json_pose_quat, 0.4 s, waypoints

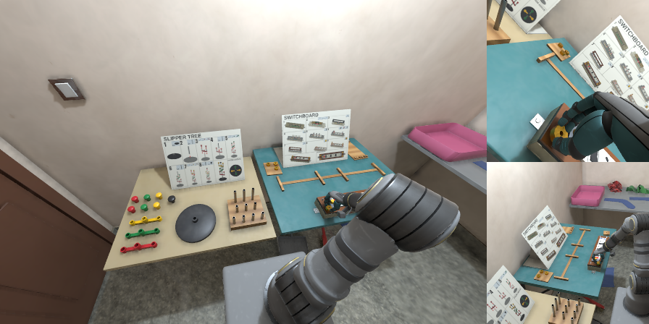R 321 -285 71, -1 0 -100, 100 -2 -1, 16, tips 12 25 104, 20 52 106, 5 54 105. Base. Head -10 44. Camera 20 144 694, 71 -12 -69, -17 -98 0
{"arm": {"position": [0.321, -0.285, 0.071], "rotation": [0.004, -0.712, -0.702, 0.004], "gripper": 0.016, "thumb": [0.012, 0.025, 0.104], "index": [0.020, 0.052, 0.106], "middle": [0.005, 0.054, 0.105]}, "base": [0.000, 0.000, 0.000], "head": [-0.173, 0.766]}

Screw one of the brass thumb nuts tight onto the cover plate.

{"arm": {"position": [0.321, -0.286, 0.071], "rotation": [0.003, -0.581, -0.814, 0.004], "gripper": 0.017, "thumb": [0.012, 0.024, 0.104], "index": [0.020, 0.054, 0.106], "middle": [0.005, 0.055, 0.105]}}
